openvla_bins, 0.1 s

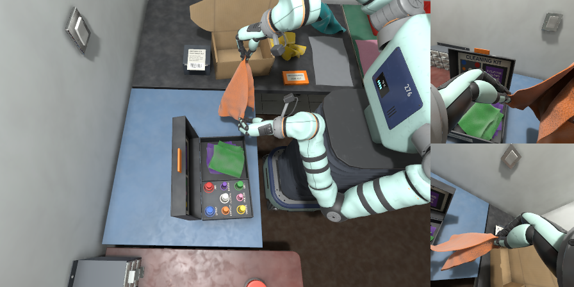R 86 -247 660, 2 39 92, -87 -45 21, 0, tips 13 36 105, 18 42 106, 4 38 106. L 88 -74 756, -46 -37 81, 83 -49 24, 0, tips 13 -34 106, 19 -43 106, 6 -40 105. Base. Camera 870, 2 -39 -92

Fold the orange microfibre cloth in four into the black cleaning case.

131 124 130 127 126 123 0 128 128 128 128 128 128 128 128 128 130 125 127 119 131 136 0 128 128 128 128 128 128 128 128 128 128 128 128
